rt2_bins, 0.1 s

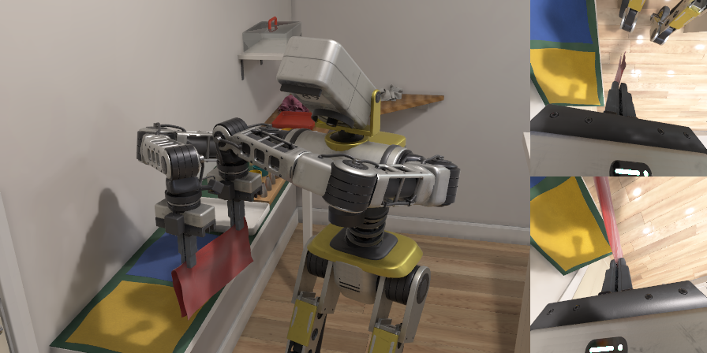R 481 -119 222, 4 1 -100, -10 99 0, 2. L 307 -129 222, 0 0 -100, -10 100 0, 2. Base. Camera 1239 625 856, -74 -54 -40, -57 82 -4

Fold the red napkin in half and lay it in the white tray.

0 128 128 128 128 128 128 246 128 128 128 128 128 128 246 128 128 117
